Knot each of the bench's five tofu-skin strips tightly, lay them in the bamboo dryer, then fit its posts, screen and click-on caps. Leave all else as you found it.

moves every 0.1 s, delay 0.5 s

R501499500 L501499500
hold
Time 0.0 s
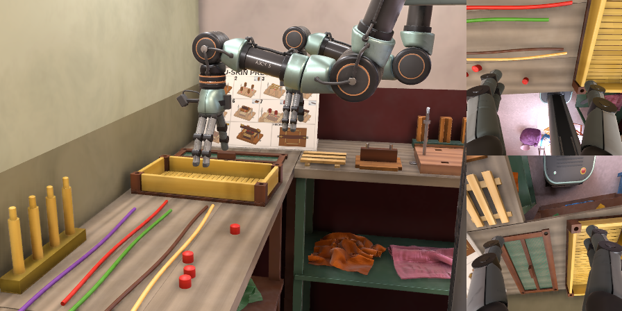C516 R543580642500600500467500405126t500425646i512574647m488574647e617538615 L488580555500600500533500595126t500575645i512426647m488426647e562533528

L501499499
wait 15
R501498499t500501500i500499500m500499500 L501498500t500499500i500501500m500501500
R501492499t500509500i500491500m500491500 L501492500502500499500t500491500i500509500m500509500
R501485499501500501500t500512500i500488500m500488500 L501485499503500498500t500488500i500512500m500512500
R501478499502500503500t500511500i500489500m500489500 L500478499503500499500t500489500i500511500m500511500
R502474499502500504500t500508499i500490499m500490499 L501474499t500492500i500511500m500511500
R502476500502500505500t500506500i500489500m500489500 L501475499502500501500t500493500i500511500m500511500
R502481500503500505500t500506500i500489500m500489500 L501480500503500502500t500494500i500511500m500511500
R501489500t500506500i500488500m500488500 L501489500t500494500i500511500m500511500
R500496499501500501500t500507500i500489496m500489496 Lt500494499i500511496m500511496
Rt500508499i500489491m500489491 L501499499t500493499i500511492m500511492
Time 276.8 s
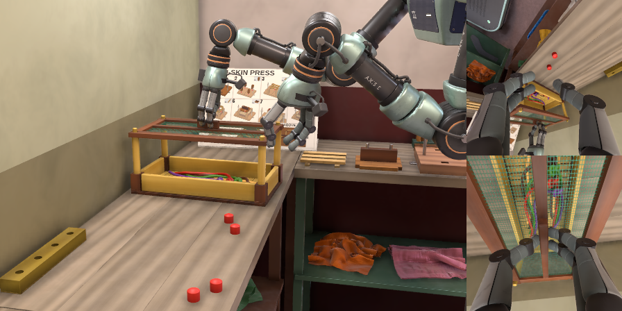C516 R482574613482598501473496404008t500487644i512511646m488511647e569538609 L524566525472592528412488454028t500523645i512478647m488478646e607557507

Rt500499500i500501500m500501500 L485518473499489495500t500502500
R501501500t500498500i500502500m500502500 L481523466500489495500
Rt500497500i500503500m500503500 L478526462500488495500
R501499500t500497500i500504500m500504500 L478526461500488495500
R501490500t500490500i500510500m500511500 L478526462499489495500
R501480501 L478526461499489495500
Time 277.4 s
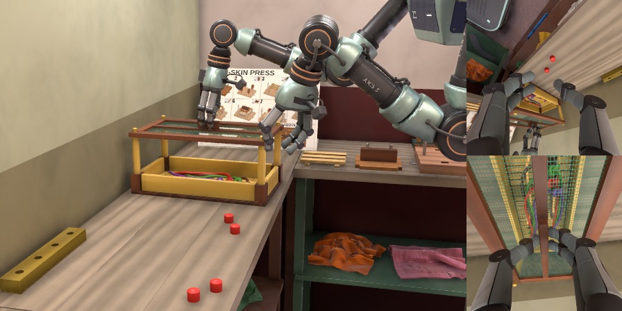C516 R482574613482598501473496404009t500486645i512512646m488512647e570538609 L522569521473593526415490448030t500524645i512476647m488477647e605557502

R501471501t500495501m500507500 L478527461499488495500
R502470500 L478526462499489496500
R501479500 L478526462499489496500
R501492500 L479526462499489495500
R501498501 L479525463499488495500
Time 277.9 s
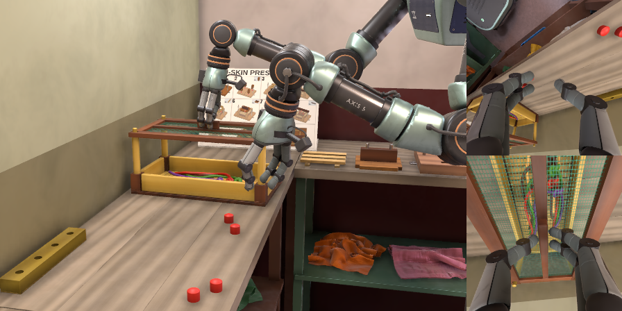C516 R482573612482598501473496404020t500480645i512517647m488517647e569538609 L511583502478595520427497432032t500525645i512476647m488476647e598553476

L481522468499489496500
L486517475499493497500
L491512482499496498500
L496505491
hold
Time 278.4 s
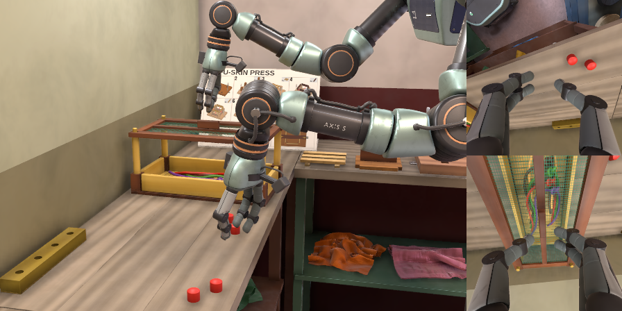C516 R482563612482598501473496404032t500475646i512524647m488524647e567536609 L499598480484597515443503418032t500525645i512476647m488476647e588548468

hold
hold
hold
hold
hold
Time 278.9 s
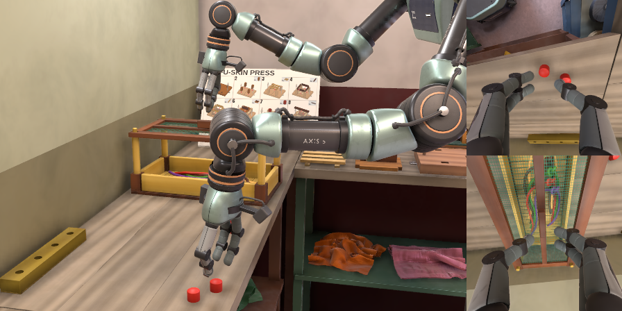C516 R482563612482598501473496404032t500475646i512524647m488524647e567536609 L492607468488598513453506412032t500525645i512476647m488476647e579544467

R501499502
hold
hold
hold
L501508501
L501517501
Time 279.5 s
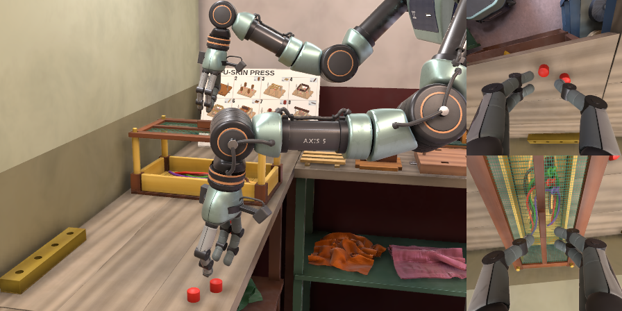C516 R482563612482598501473496404032t500475646i512524647m488524647e567536609 L492606468487598513453505412032t500525645i512476647m488476647e579544467

L501521501
L501519501
L502511501
L502503501
hold
